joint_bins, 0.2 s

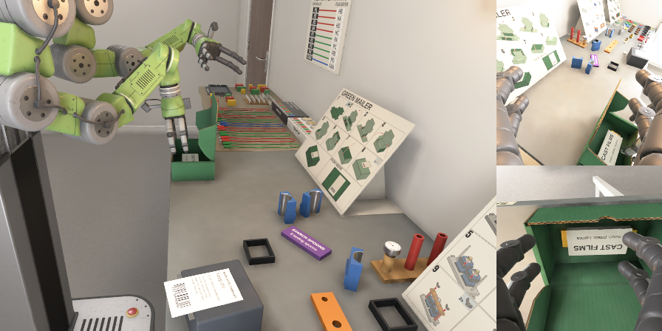R joints -57 -19 69 66 49 -144 22, 332 134 954, 16 1 -99, 1 100 1, 92, tips 18 -54 147, 18 54 147, -18 54 147, -18 -55 147. L joints 44 -21 96 38 138 -147 86, 482 271 1176, 43 -84 -32, -86 -49 14, 120, tips 18 68 147, 18 -68 147, -18 -68 147, -18 68 147. Torso joints 751. Base. Camera 340 -906 1353, 19 89 -41, 98 -17 7

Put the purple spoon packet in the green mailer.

132 86 146 157 124 124 141 159 128 131 128 128 122 128 128 122 128 128 134 128 128 130 126 127 127 129 127 244 128 128 128 128 128 128 128 128 128 128 128 128 128 128 128 128
